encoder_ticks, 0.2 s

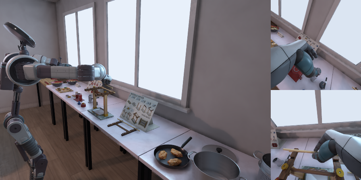R joints 104 53 -99 107 63 -39 90, 749 -103 1149, 5 61 -79, 99 -14 -5, 0, tips 23 46 153, 24 71 155, 9 56 78. L joints 72 97 -65 128 40 -36 126, 616 431 1231, 58 -58 -58, -70 -71 0, 47, tips 21 -24 153, 30 -91 155, 6 -91 154. Torso joints 550. Base. Camera -161 -1717 1577, 62 74 -26, 77 -63 3
3234,2652,917,3271,2770,1600,3073,0,23,46,153,24,71,155,9,56,78,2864,3147,1304,3510,2506,1634,3476,47,21,-24,153,30,-91,155,6,-91,154,550,0,0,2048

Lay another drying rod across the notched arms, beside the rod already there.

3203,2629,923,3281,2691,1584,3136,0,25,52,151,25,65,153,9,56,78,2865,3148,1305,3511,2505,1633,3478,46,21,-24,153,30,-91,155,6,-91,154,550,0,0,2048
